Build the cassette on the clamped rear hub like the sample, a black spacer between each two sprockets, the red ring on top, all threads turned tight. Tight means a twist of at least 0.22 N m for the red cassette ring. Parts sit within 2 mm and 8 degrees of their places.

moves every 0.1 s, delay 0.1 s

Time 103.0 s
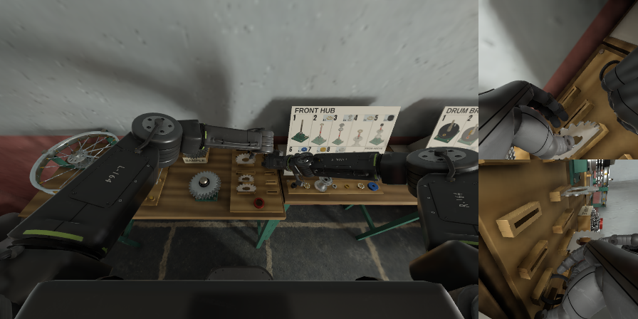C552 R535650360501574567400500501037t513506604i513573605m506537562r492534556l482533550e600569293 L511636362479598500500500400018t513476605i520446605m506445605r492466555l482468550e455564311 E500552

R499499499500499500500
hold
hold
R498498498t500504500i500496500 Lt500495500i499505500m500504500
Rt500505500i500495500 L499500498t500494500m500505500
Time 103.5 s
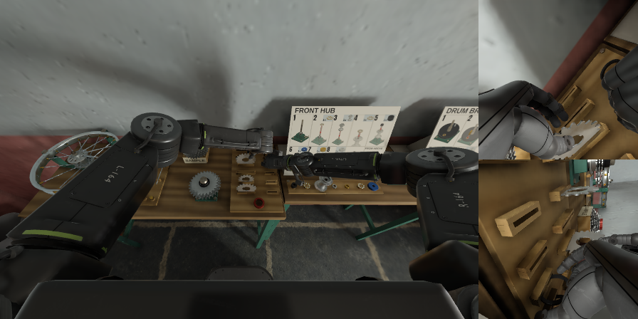C552 R535650361500574567400500500037t513506604i513573605m506537562r492534556l482533550e600569293 L511636362479598500500500400018t513476605i520446605m506445605r492466555l482468550e454564311 E500552

R498499498i500495500 Li500506500m500505500
Rt500504500i500495500 Lt500495500i500506500m500506500
Rt500504500i500495500 L499499498t500495500i500506500m500505500
Ri500495500 Lt500495500i500506500m500506500
Rt500504500i500501500 Lt500495500m500505500
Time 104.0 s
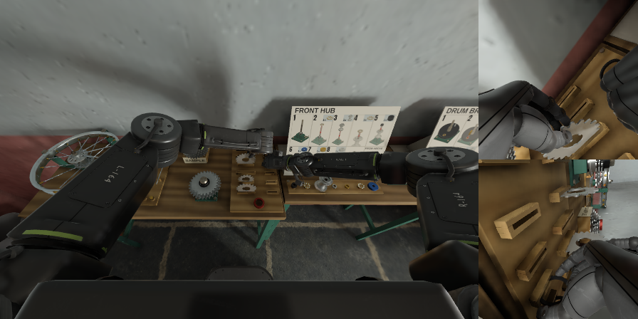C552 R535650360500574567400500500027t513512604i513566605m506537562r492534556l482533550e600569293 L511636361479598500500500400003t513469605i520454606m506453606r492466555l482468550e454564311 E500552

Rt499504500i500501500 Lt500496499i499503499m499502499
Rt500501500i501497500 Lt501490496i498505497m499503497r500500498l500499499
Rt500504499i501491499m500500498r500500498l501500499 Lt502485493i498507496m499505496l501500498
Rm500500497l501500498 Lt502485493r500500497
Rt500505499r500500497 Li498508497m499507497l501500498
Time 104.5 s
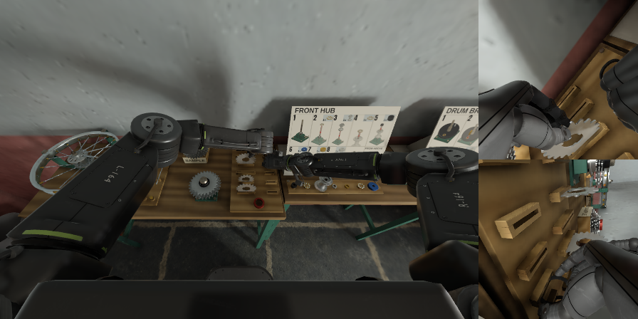C552 R535650360500574567400500500025t513514604i513566605m506537562r492534555l482533549e600569293 L511636361479598500500500400000t513466604i520456605m505456605r492466554l482467549e454564311 E500552

Rm500500497l500500498 Lt501486495r500500498l500500498
Rt501506500m500500497r500500498l500500498 Lr500500498l500500498
Rr500500498 Lr500500498l500500498
R499497499t501505500m500500498l500501498 L499498499
R499491499 L499489498t502485494r500500498l500500498
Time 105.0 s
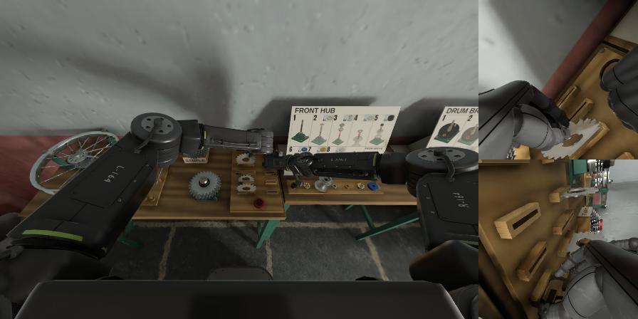C552 R535650360500574567400500500024t513514604i513565605m506537557r492533552l482533546e600569293 L511636361479598500500500400000t512466604i520456605m504456605r492466551l482467546e454564311 E500552

R499482498499501501500m500500499r500501499 L497479498500498499500
R496472492495505505500 L489469494497493493500e483476504
R493465485490510510500 L480465490494486487500r500499498l500499499e472466504
R489465477486515514500t500506499r499501499e505480499 L472470485491481482500e461467502
R486469472483518517500e508476496 L468478483489478479500e455477500
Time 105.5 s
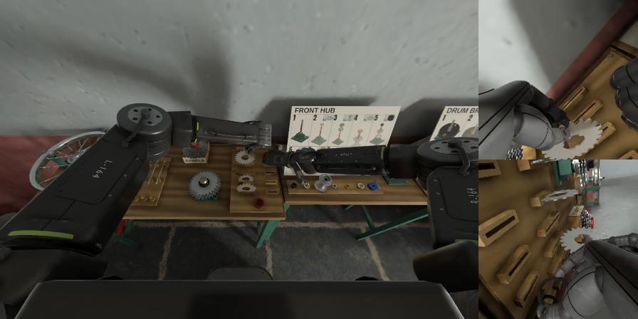C552 R534642358500577563400495505024t513514605i513564605m506537556r492534551l482534545e602562293 L509628360486599496507497400000t512466604i520456605m504456605r492466549l482467544e449557312 E500552

R486475471481519519500e508483494 L467485483489477478500e452482495
R487478471480519520500e509488493 L468488483488477478500e452486493
R487481473480519520500e511495490 L469490484488477478500r499499499l500499500
R487483474481519520500e510500490 L470491484488477478500
R486486475481519520500 L471493484488477478500
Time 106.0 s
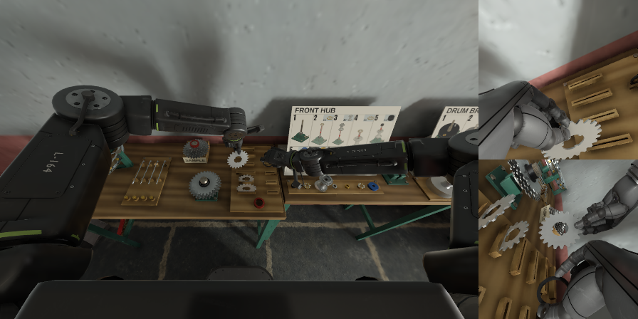C552 R529632346491590542410475535024t513514604i513564605m506537556r491535550l482534545e607555290 L498621353520596482533476409000t512466604i520456605m504456605r492465547l482466543e430549310 E500552

R485487475481519520500 L471494484489477478500
R485490475480519520500 L472496484489477478500
R484492476480520520500 L472496484489477478500
R483495477480520520500 L473497484488477478500
R482497477481520520500 L473498484488477478500
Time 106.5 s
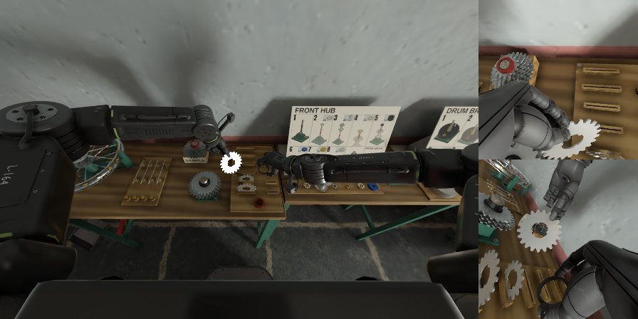C552 R522627336473594520433467567024t513514604i513564605m506537556r491535550l482534545e611558285 L487618347555581481549450429000t512466604i520456605m504456605r491465547l482465543e410553302 E500552

R481499477481519520500 L473499484489478478500
R480500476481519520500 L473500483489478478500
R478502475481519520500 L473501482489478478500
R477504475481520520500 L472502481489477478500
R475505473481520520500e491533496 L472502481489477478500
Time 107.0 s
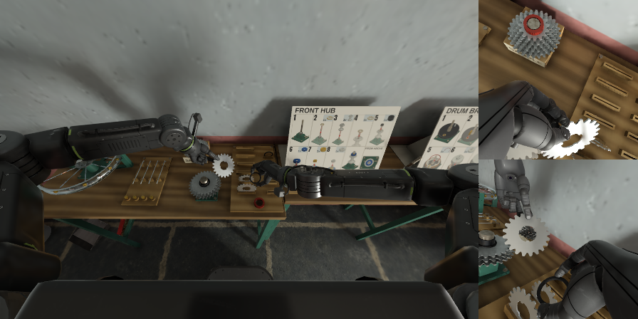C552 R514627326451587505465475590024t513514604i513564605m506537556r491535550l482534545e612570282 L477617341582556492548424456000t512466604i520456605m504456605r491465547l482465543e393559289 E500552

R473505472481520520500 L471502480489478478500t501486494i498509496r500499500
R471505470482518519500 L470503479489478478500
R471505470484516517500 L468504478489478479500
R479504478490511511500 L466505476490479480500
L467504476491481482500i498507497
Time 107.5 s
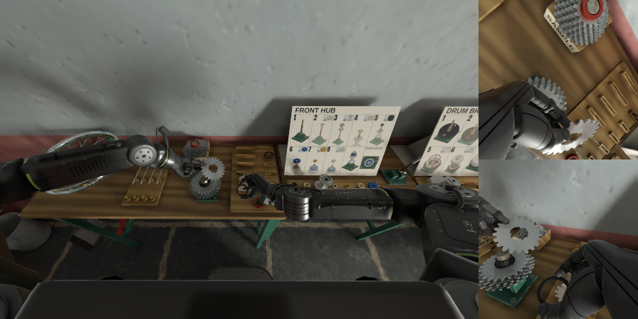C552 R502628314429571500496495600024t513514604i513564605m506537556r491535550l482534545e607584280 L465618333595528516531406483000t512467604i520457605m504456605r491464547l482465543e380562271 E500552

R497500495 L476503483494487487500
R500500498500500501500
L496500497
R501500500
hold
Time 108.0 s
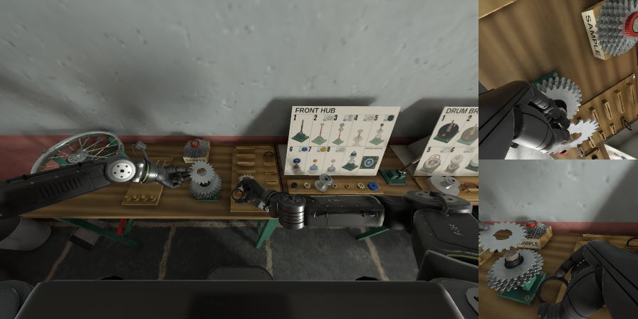C552 R499629312426567501501499600024t513514604i513564605m506537556r491535550l482534545e605589279 L456619328594514531516401495000t512467604i519457605m504456605r491464547l482465543e375562259 E500552

hold
hold
hold
R502500498 L503499498
hold
hold
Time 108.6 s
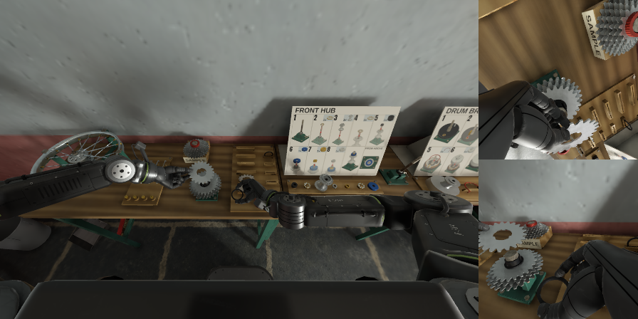C552 R499629311426567501500499600024t513514604i513564605m506537556r491535550l482534545e605588279 L456619328594514531516401495000t512467604i519457605m504456605r491464547l482465543e375562259 E500552

R501500499 L502499499
hold
hold
hold
L500508499497501501500
L500516500494501502500
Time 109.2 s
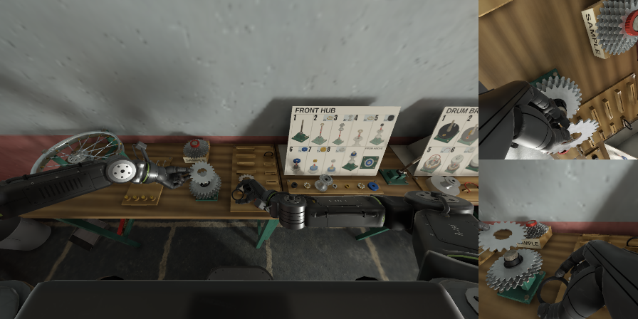C552 R499629311426567501500499600024t513514604i513564605m506537556r491535550l482534545e605588279 L457619328594514531516401495000t512467604i519457605m504456605r491464547l482465543e375562259 E500552

L499521501492501502500
L499519501493501502500
L500516500
L500512499498500501500
L501508498
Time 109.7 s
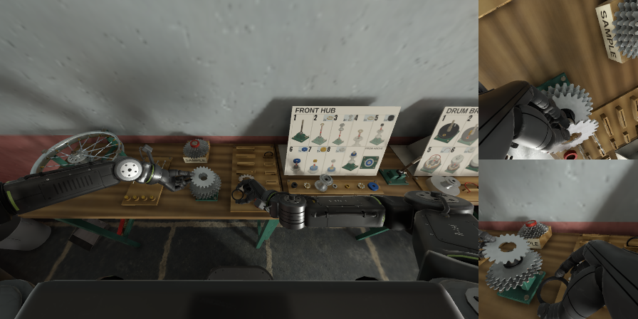C552 R499629311426567501500499600024t513514604i513564605m506537556r491535550l482534545e605588279 L456627328594519528519402503000t512467604i519457605m504456605r491464547l482465543e377564263 E500552

L501507499
L501506499
Rt502506499 L500506499500500501500
L500505499500500504500
L501504499500500508500
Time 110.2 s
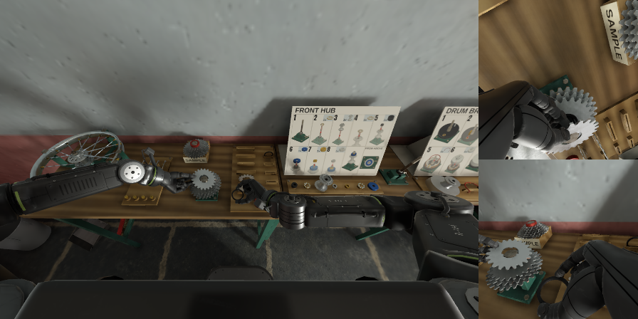C552 R499629311426567501500499600024t514514604i513564605m506537556r491535550l482534545e605588279 L456630328594520528520402504000t512467604i519457605m504456605r491464547l482465543e377566264 E500552

L501503499500500511500
Rt499506500 L501502499500500512500
L501502499500500513500
L501502499500500513500e505495512
L501502500500500513500
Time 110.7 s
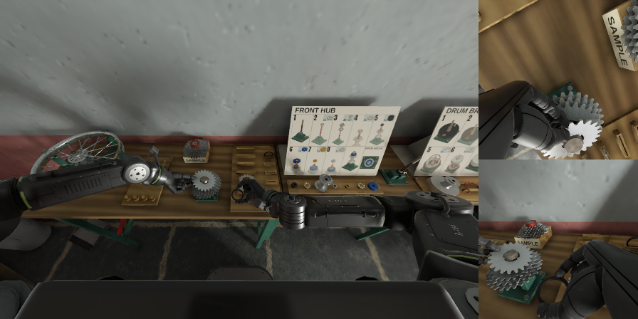C552 R499629311426567501500499600024t514514605i513564605m506537556r491535550l482534545e605588279 L456632328590534527535406504000t512466604i519457605m504456605r491464547l482465543e378565266 E500552

L501502500501500512500
Rt499505499i500495500 L501501499501500509500
Rt499504499i500496500
Rt499503500i499499501m500500506r500499506l500499505
Ri499498501
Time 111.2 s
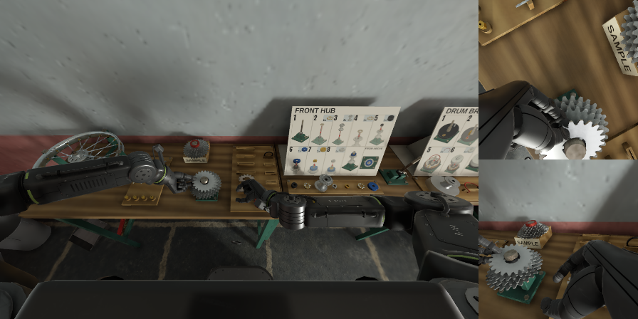C552 R499629311426567501500499600013t513521604i513556605m506537556r491535550l482534545e605589279 L456633328585546528547412503000t512466604i519456605m504456605r491464547l482465543e380564270 E500552

Rt500502501i500497501
Rt500503501i501495500
Rt500504500i501493499 Lm500507496
Rt500505500i501494500
Rt500505500i500495500
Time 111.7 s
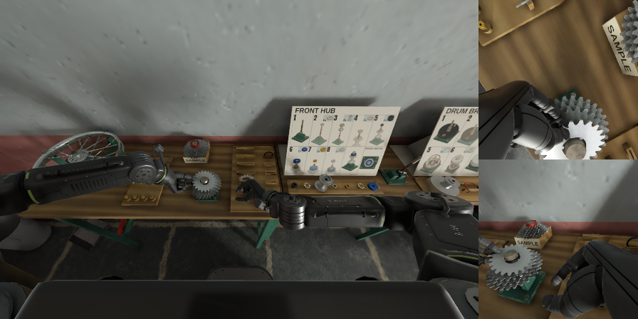C552 R499629311426567501500499600006t513525605i514551605m506537562r491534556l482533550e605589279 L456633328585546528547412503000t512466604i519456605m504456605r491464547l482465543e380564270 E500552

Rt500505500i500496500
Rt499505500i500494500
Rt500505500
Rt500505500i501496500
Rt500505500
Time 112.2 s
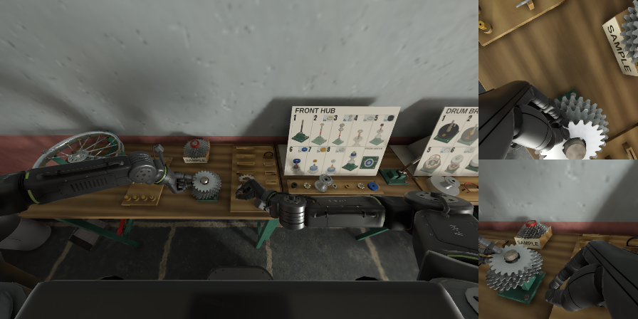C552 R499629311426567501500499600000t513532605i514544606m506537562r491534556l482533550e605589279 L456633328585546528547412503000t512466604i519456605m504456605r491464547l482465543e380564270 E500552

Rt500505498i501494498r500500499
Rt501507498i501493498m500500498r500500497l501500498
Rt500505498i500496498m500500497
hold
Rt501507498i501495498r500500499l500500499 Lt501487495
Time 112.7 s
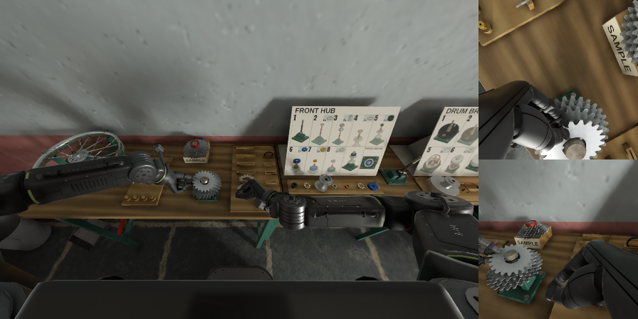C552 R499629311426567501500499600000t512533605i514542605m506537560r491534553l482533548e605589279 L456633328585546528547412503000t512466604i519456605m504456605r491464547l482465543e380564270 E500552

R506499506503497497500t500502499i500499500 L500499499t500494498i499504499m500503498
R515497516507493493500t500488501i499513502m500500501r500500501l500500501 L499498499t500501500i500499500m500499500
R523496526512488488500t500475500i499525501m500500503r500500502 L497498499
R528494531515485485500t500472500i499527500 L495498499t500502500i500499500m500499500
R528494532517483483500t500481499i499520498r500500502l500500501 L492501499t500502500i500498500m500498500
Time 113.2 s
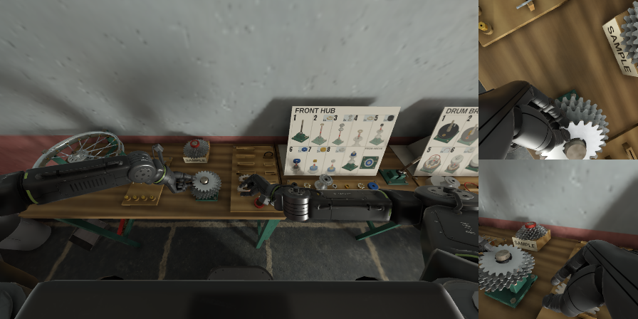C552 R504629317432573500491491599016t512519605i513558608m506537561r491534554l482533549e608584279 L456633328585546527547412503001t511468604i519455606m504455605r491464547l482465543e379564270 E500552

R526494530518482482500l500500501 L490505499t500503500i500497500m500497500
R524496528519481481500e504465511 L487506499t501507500i500491499m500492500r500500502l500501503
R522497527519481481500 L485504499i500492500r500502505
R521498526519482481500 L482495499501503502500m501494500r500501503
R520498525519482481500 L479484500502507506500r500501505l501502503
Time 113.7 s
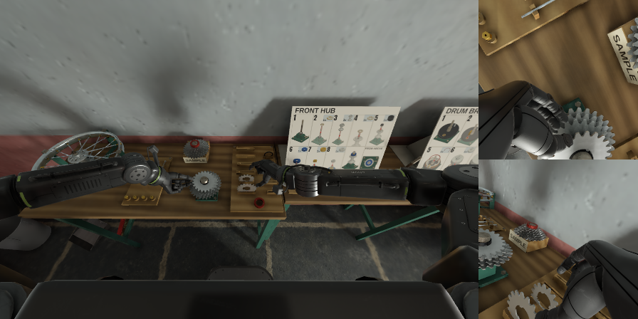C552 R515628330452588506461472588037t512505604i512573606m506537562r491534556l482533550e611570283 L451635328585546527547412503015t512474604i519446605m504447605r491465550l481466546e378563267 E500552

R519499524519482481500 L478475500505514510500m501499500r500501504l501501503
R517501524519481480500 L481470501506520514500t500501500i501500500
R516503524519481480500 L483467501507523516500
R516504525519481481500 L485465502507523517500r500500501l500500501
R515506526518482481500 L488471501506518513500l500500501
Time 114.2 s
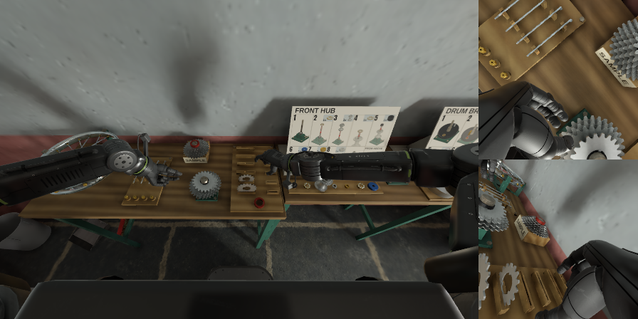C552 R523629341474594522431466564037t512505604i512573606m506537562r491534556l482533550e609560287 L442624328580558512559421484018t512476604i520445606m505445605r491466555l482467549e376559263 E500552

R514507526518482481500 L493482500504511508500
R513509526519482481500
R513511527519482481500
R512513528519481481500
R512514530519482481500
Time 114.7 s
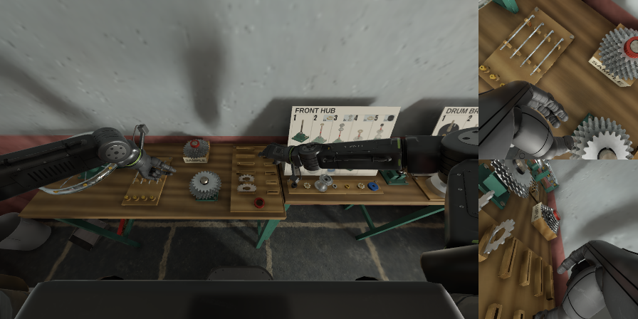C552 R529632353491590543409475534037t512505604i512573606m506537562r491534556l482533550e605556292 L439619328576565504564428473018t512476604i520445606m505445605r491466555l482467550e375557262 E500552

R512518532519482481500
R513523534519482481500
R512527532516484483500
R509531526512488487500
R506530519508493492500
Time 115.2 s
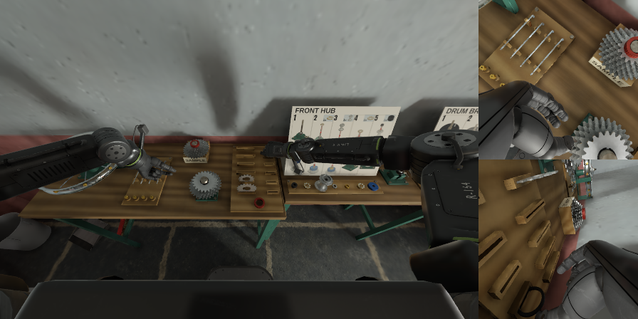C552 R534641368499577563400495505037t512505604i512573606m506537562r491534556l482533550e599561296 L439619328576565504564428473018t512476604i520445606m505445605r491466555l482467550e375557262 E500552

R503526512
R502518506 L501499499
hold
hold
hold
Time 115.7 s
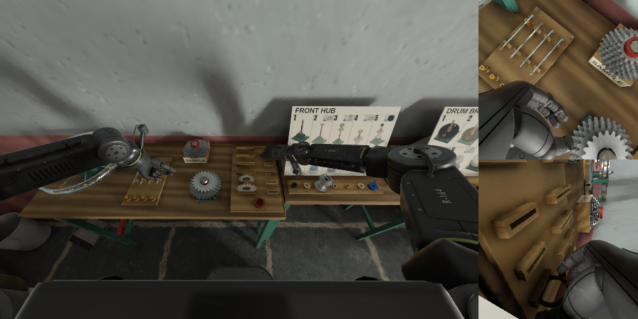C552 R535650373500574567400500500037t512505604i512573606m506537562r491534556l482533550e595572297 L440619328576565504564428473018t512476604i520445606m505445605r491466555l482467550e375557262 E500552

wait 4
L501499500
hold
hold
hold
R501499499t500502500i500501500
Rt500506500i500497500
hold
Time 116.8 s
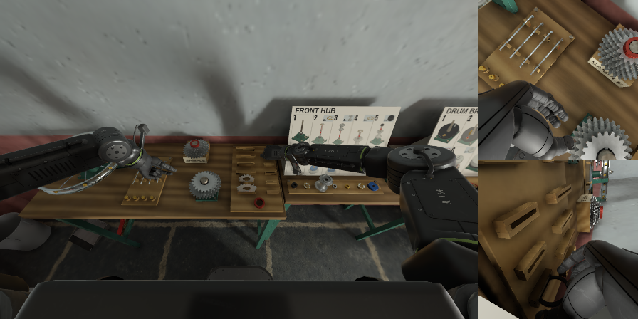C552 R535650373500574567400500500036t512506604i512573606m506537562r491534556l482533550e595572297 L440619329576565504564428473018t512476604i520445606m505445605r491466555l482467550e376557262 E500552

Rt500505500
R501500499t500504500i500497500
Ri500497500
Rt500503500i500496500
Rt500504500i500496500
Ri500495500
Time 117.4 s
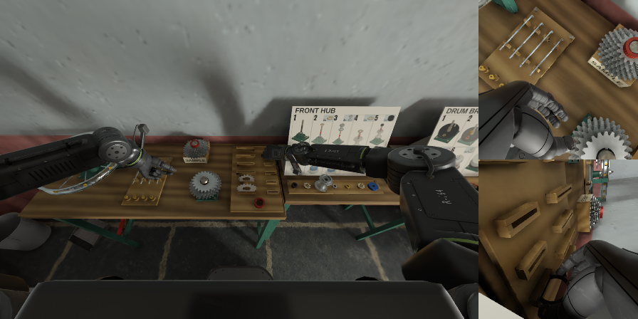C552 R536650373500574567400500500026t512513604i512568606m506537562r491534556l482533550e595572297 L440619329576565504564428473018t512476604i520445606m505445605r491466555l482467550e376557262 E500552

Rt500501500i500498500
Rt501505499i501494499m500500499r500500498l501500499
Rm500500497l501500498
Rt500507499i501493499r500500497
Rm500500497l500500498
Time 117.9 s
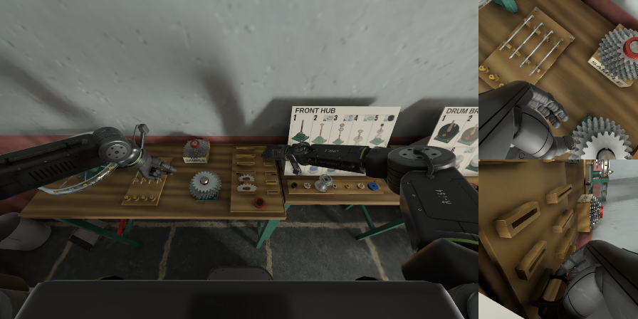C552 R536650373500574567400500500024t513514604i512566605m506537561r491534554l482533549e595572297 L440619329576565504564428473018t512476604i520445606m505445605r491466555l482467550e376557262 E500552

Rm500500497r500500498l500500498
Rr500500498
R501498499
R501491499
R499482497t501506499m500500499r500501499l500501499
R493472492
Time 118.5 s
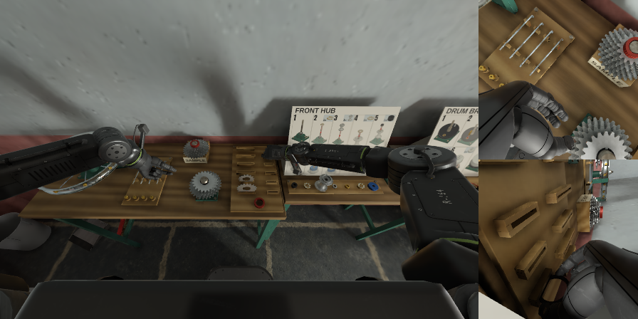C552 R536649373500574567400500500024t512515604i513565605m506537557r492534551l482533546e595572297 L440619329576565504564428473018t512476604i520445606m505445605r491466555l482467550e376557262 E500552

R485467483498501502500
R477468474493506507500
R470472467487512513500
R469478466483517517500
R470482468481519519500
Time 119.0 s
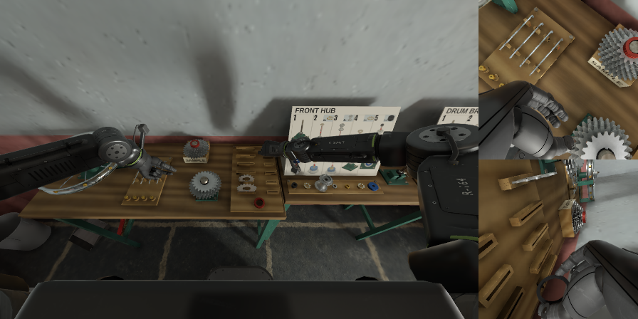C552 R529637366499578562400494506024t513515604i513565605m506537556r492534550l482534545e597559298 L440619329576565504564428473018t512476604i520445606m505445605r491466555l482467550e376557262 E500552

R473485472480519519500e498490502
R474487475480519520500
R475489478480519520500
R475491479480520520500
R476492480480520520500
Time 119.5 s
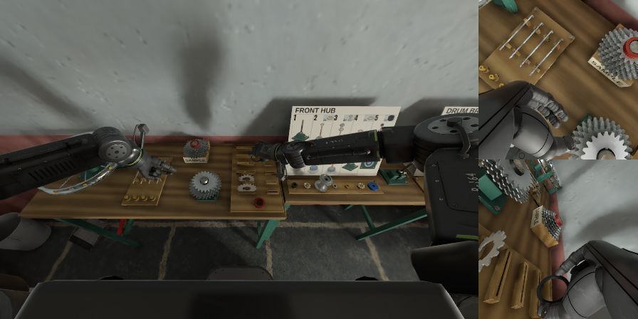C552 R517632353490591540411473538024t513515604i513565605m506537556r492534550l482534545e596555299 L440619329576565504564428473018t512476604i520445606m505445605r491466555l482467550e376557262 E500552

R476492481481519520500
R476493481481519520500
R476494482481519520500
R475495482481519520500e497523498
R475496482481520520500
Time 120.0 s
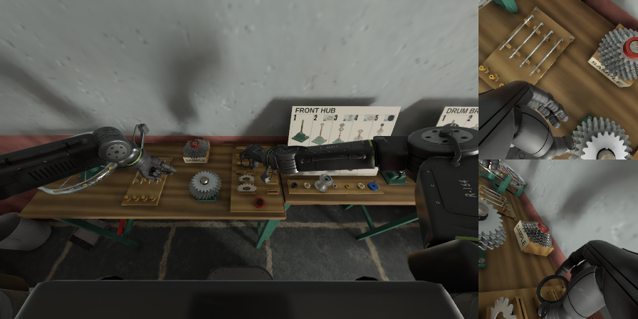C552 R506629345471594518436467569024t513515604i513565605m506537556r492534550l482534545e597562298 L440619329576565504564428473018t512476604i520445606m505445605r491466555l482467550e376557262 E500552

R474496482481520520500
R474497481480520520500
R472496481481519520500
R470497480481519520500
R466498479481519520500e481536497
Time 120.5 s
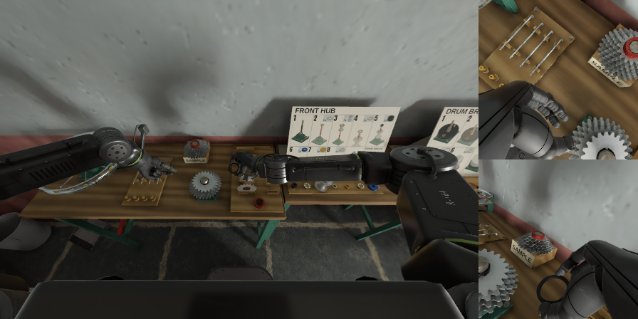C552 R494627337448585504468476592024t513515604i513565605m506537556r492534550l482534545e594574297 L440619329576565504564428473018t512476604i520445606m505445605r491466555l482467550e376557262 E500552

R462499480481519520500e475537498
R457502482484517517500e466537500
R454504486487514514500e461534501
R459505491492509509500e462526503
R467505495
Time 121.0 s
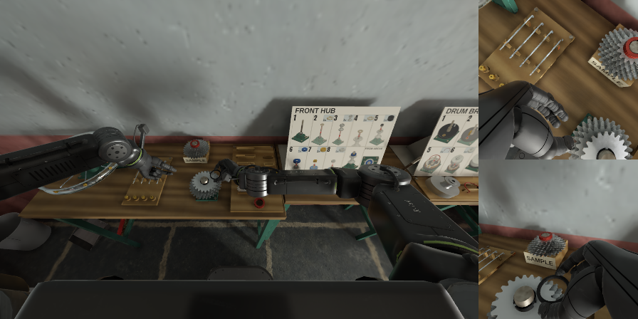C552 R476627330428570500496497600024t513515604i513565605m506537556r492534550l482534545e583589296 L440619329576565504564428473018t512476604i520445606m505445605r491466555l482467550e376557262 E500552

R481503498
R491501499
R498500499
hold
hold
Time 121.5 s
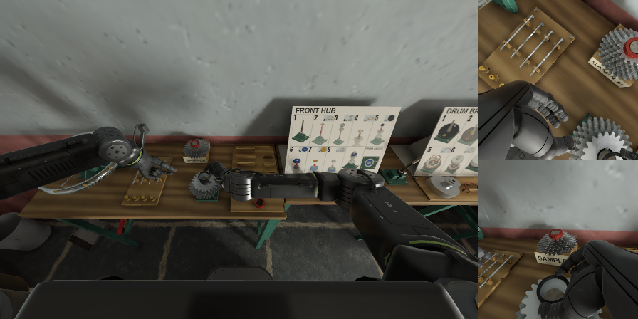C552 R468628329426567500500500600024t513515604i513565605m506537556r492534550l482534545e575593297 L440619329576565504564428473018t512476604i520445606m505445605r491466555l482467550e376557262 E500552

hold
hold
hold
R502500499
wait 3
R500504497 L505494502502507505500
R499509496 L509489506504514510500
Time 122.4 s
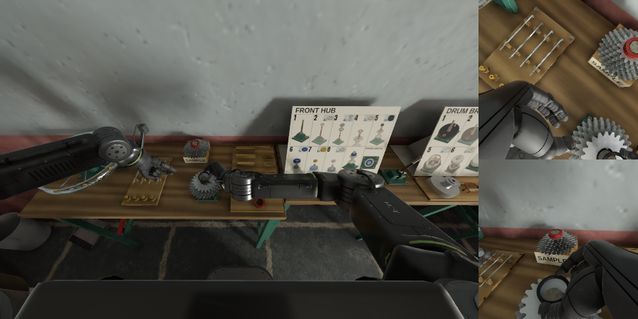C552 R468628329426567500500500600024t513515604i513565605m506537556r492534550l482534545e575593297 L440619329576565504564428473018t512476604i520445606m505445605r491466555l482467550e376557262 E500552

R500511497 L512486508506520514500e509493522
R501510498 L512486509507522516500e510491523
R501508499 L511487508507522516500
R500508498 L511488507507522517500
R500507499 L511488506507522516500
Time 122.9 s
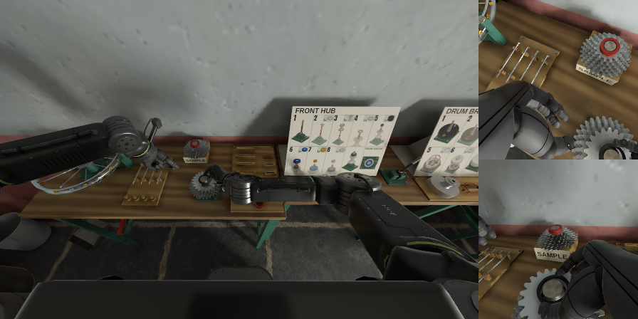C552 R467633328426567500500500600024t513515604i513565605m506537556r492534550l482534545e574596295 L443615332562578492566442452018t512476604i520445606m505445605r491466555l482467550e379554269 E500552

R501507499e500502499 L511487506507522516500e512489520
R501505499 L512486507507522516500e514482521
L513486508507520515500e515476521
Rt499506499r500501499 L509489505505514511500e510481514
hold
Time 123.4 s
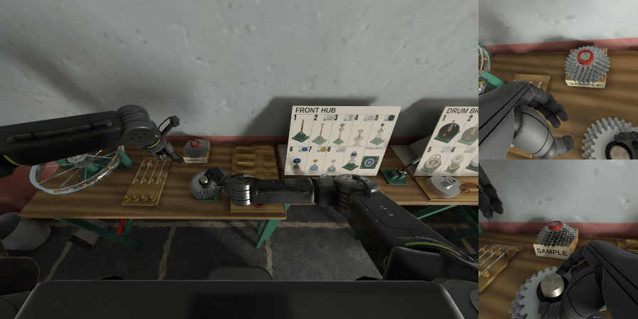C552 R467635328426567500500500600024t513515604i513565605m506537556r492534550l482534545e574597295 L447610335539591484557463427018t512476604i520445606m505445605r491466555l482467550e384548278 E500552

Rt498504500i500495500 L502498500
Rm500500501 L501499499
Rt499504500r500500501
Rl500500501
Rt499502500i500498500
Rt500500499i500501500m500500499r500500499l500500499
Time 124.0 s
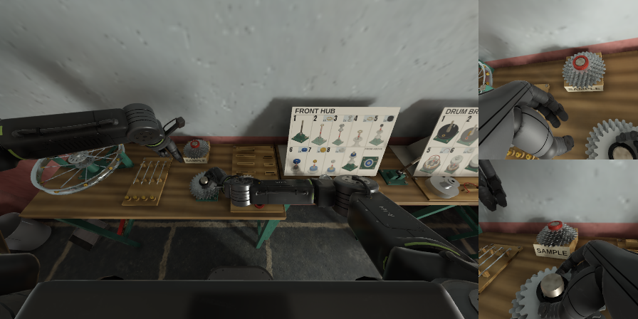C552 R467636328426567500500500600024t513514604i513565606m506537557r492535551l482534546e574597295 L447609336533593484554468423018t512476604i520445606m505445605r491466555l482467550e385547280 E500552

Rt500499500r500500499l500500499
Rt500498500i500502500
Rt500498500i500502500
Rt500497500i500503500
Rt499492500i500508500m500500503r500500502l500500501
